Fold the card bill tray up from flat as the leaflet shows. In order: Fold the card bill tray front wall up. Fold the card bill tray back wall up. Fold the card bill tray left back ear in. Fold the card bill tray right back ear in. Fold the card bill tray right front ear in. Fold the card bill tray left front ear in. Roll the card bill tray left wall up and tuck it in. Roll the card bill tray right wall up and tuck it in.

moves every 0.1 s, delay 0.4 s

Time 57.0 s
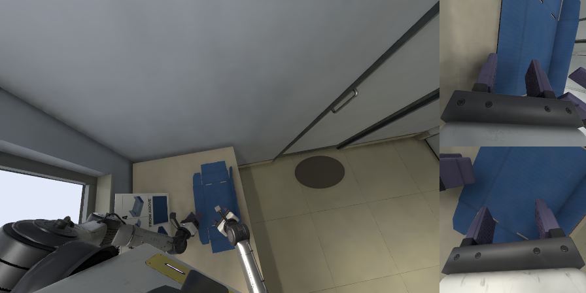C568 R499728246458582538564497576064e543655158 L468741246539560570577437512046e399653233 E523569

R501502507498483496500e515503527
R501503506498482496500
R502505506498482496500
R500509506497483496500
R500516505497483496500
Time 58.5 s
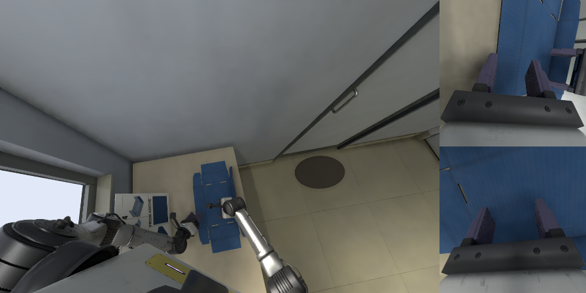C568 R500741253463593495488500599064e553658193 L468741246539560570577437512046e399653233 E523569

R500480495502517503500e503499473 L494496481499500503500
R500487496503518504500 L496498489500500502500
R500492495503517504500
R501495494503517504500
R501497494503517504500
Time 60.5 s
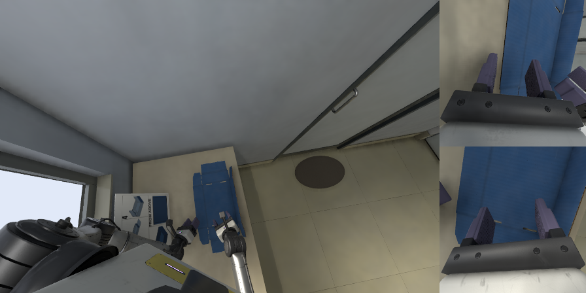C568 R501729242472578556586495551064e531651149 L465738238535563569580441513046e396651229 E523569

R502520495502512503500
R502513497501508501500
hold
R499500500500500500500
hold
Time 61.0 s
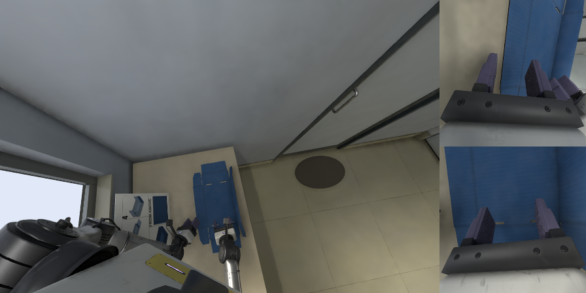C568 R502738238485574566597500523064e518647148 L465738238535563569580441513046e396651229 E523569

R501501500
R500508500
R499514500
R500514500
R500511500
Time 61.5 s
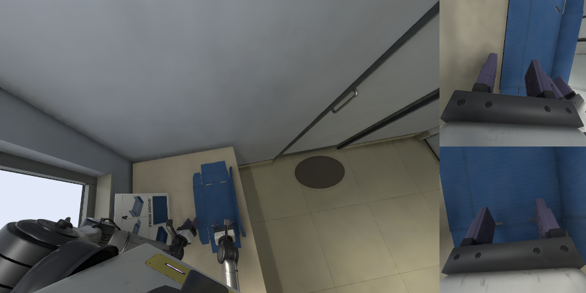C568 R503740237488573567598500518064e516648149 L465738238535563569580441513046e396651229 E523569

R500507499
R500506499499500500460 L500500500
R500505500499500500460
R500505501500500500460
R500504501500500500460
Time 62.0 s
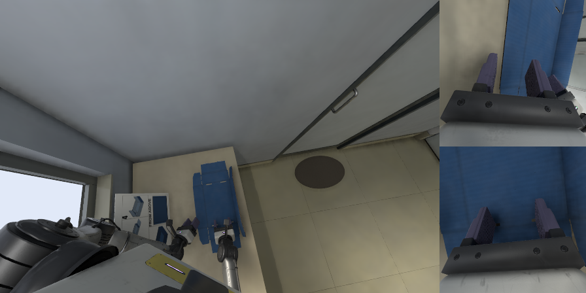C568 R502745237488573567598500518064e518650153 L465738238535563569580441513046e396651229 E523569

R500504501500500500460
R499504501500500500490
R499504501499500500490
R499504501499500500490
hold
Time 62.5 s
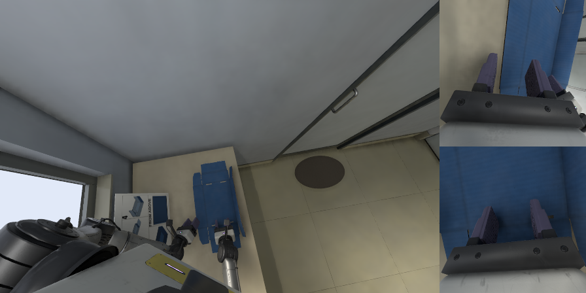C568 R503745237488573567598500518051e518650153 L465738238535563569580441513046e396651229 E523569

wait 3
R499501501
R499498501500500500500
R497493501500501500500
R496489500
R496489499500501501500 L502502500500500499500
R497491500500502502500 L504504500500500498500
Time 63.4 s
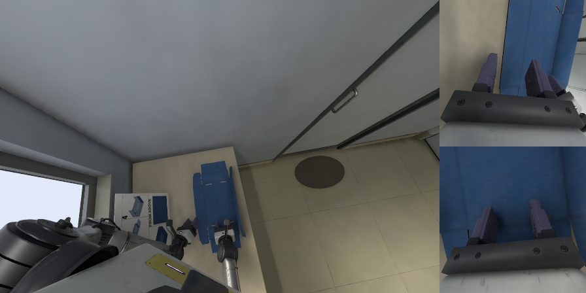C568 R503745237488573567598500518051e518650153 L465738238535563569580441513046e396651229 E523569

R499497500500502503500 L506504501500500497500
R499502500500500504500 L507504501501500497500
R501505500500500504500 L509504501
R502506500500500504500 L510503501500500499500
R500505500500500503500 L507502501
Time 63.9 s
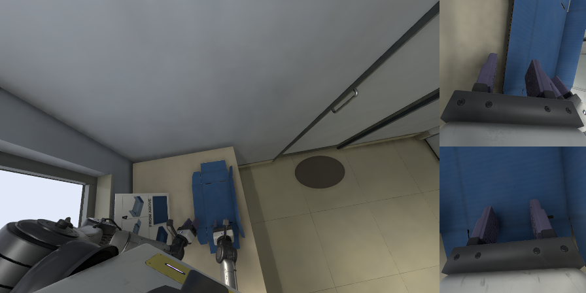C568 R501740237488573567599502516051e514647150 L466739238536562570579440513046e397652229 E523569

R500503500500499502500 L506501501
R500502499
R500501500500500500500 L502500500
R499502500500501498500 L501500500
R498504500501500495500
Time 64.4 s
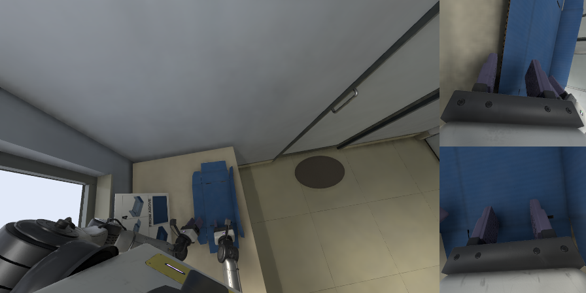C568 R501742237484573567599508515051e519649151 L470741239538560570577437512046e401653229 E523569

R499506500501500494500
R499507500501500494500 L502499500
R499507500 L503495500
R499507499 L504490500500500499500
L506486501
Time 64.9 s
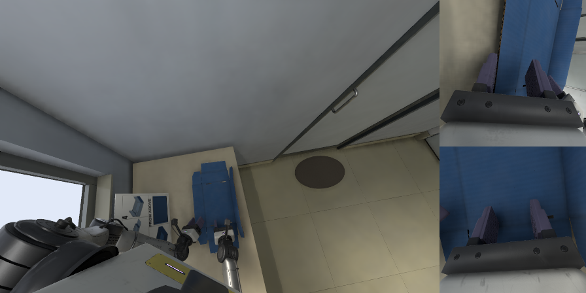C568 R501744237485573567599506516051e518650152 L471741239538561570577438512046e401654229 E523569

L508485501e495499505
L506490501
L503495500
L501498500
hold
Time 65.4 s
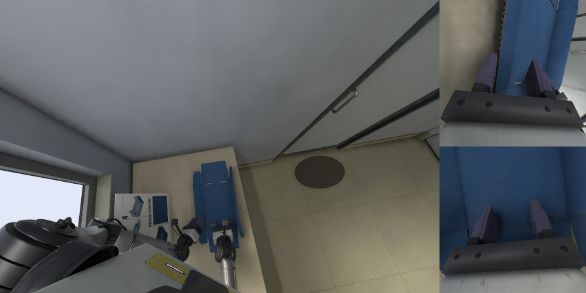C568 R501745237489573568599500516051e515649153 L472738239538560570577437512047e400653229 E523569

L500500500
L495506500500501503500
L490511501499501506500
R499503499 L488512500499500507500
R499501499499500500514 L488510500499500508500
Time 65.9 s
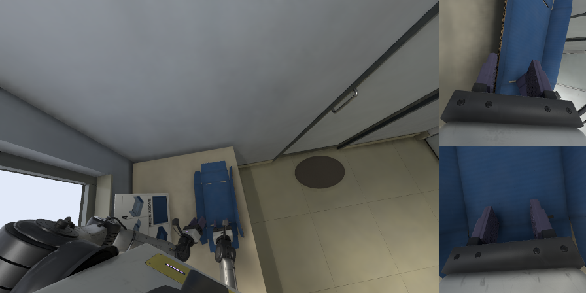C568 R501745237489573568599500515051e515649153 L474735239538560570577437512047e399653230 E523569

R499501499499500500513 L491507504498500508500
R500499500 L494504511499500508500
R500493500500500500500 L497502517499500507500
R501484501500499500500 L498501518499500506500
R499475503499493499500 L498500512499500504500
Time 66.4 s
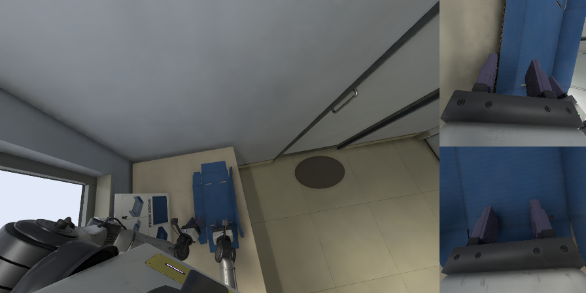C568 R501745237490573568599500515051e514649153 L469740239533565569583445512046e400653230 E523569

R499471505498487497500
R500476507498483496500e512499491
R499483508497482496500e518504497
R500489510497482496500e524508503
R500493509497482497500
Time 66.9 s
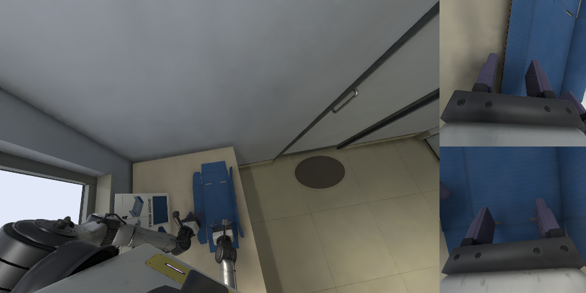C568 R501740237488574567598500517064e513647149 L467741246525569568589455513046e399653233 E523569

R500495508497482497500
R500496508497483497500
R499497508498483497500
R499497508498482496500
R501497508497482496500
